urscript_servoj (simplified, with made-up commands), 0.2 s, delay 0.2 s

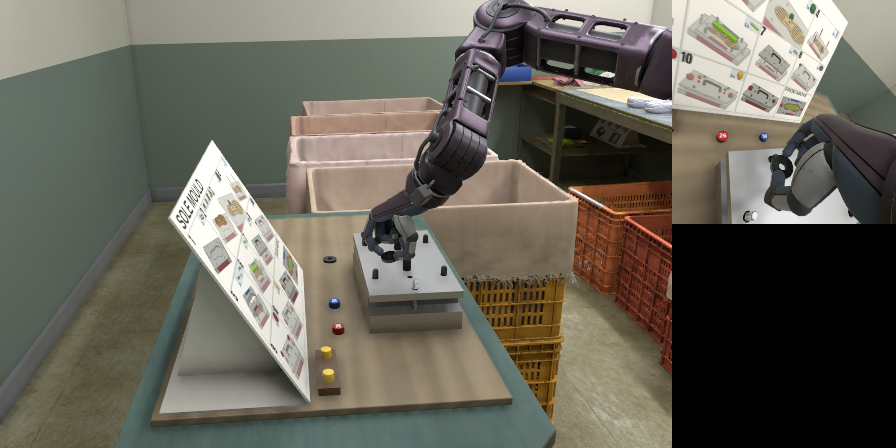R joints 105 29 -128 116 52 -74 125, 497 -105 116, 2 2 -100, 90 -43 1, 11, tips 15 22 90, 15 55 91, 5 36 57, -8 35 51, -18 34 46. Torso joints 668. Base. Camera 367 758 483, 22 -91 -34, -97 -23 -2
servoj([1.8326, 0.5020, -2.2300, 2.0294, 0.9032, -1.2891, 2.1864])
rq_move(221)
set_thumb([0.015, 0.022, 0.090])
set_index([0.015, 0.055, 0.091])
set_middle([0.005, 0.036, 0.057])
set_ring([-0.008, 0.035, 0.051])
set_little([-0.018, 0.034, 0.046])
set_torso([0.668])
set_base([0.000, 0.000, 0.0000])

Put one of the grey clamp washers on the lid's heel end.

servoj([1.8141, 0.5384, -2.2723, 2.1957, 0.7325, -1.2520, 2.1705])
rq_move(230)
set_thumb([0.015, 0.024, 0.089])
set_index([0.015, 0.052, 0.090])
set_middle([0.005, 0.036, 0.058])
set_base([0.000, 0.000, 0.0001])
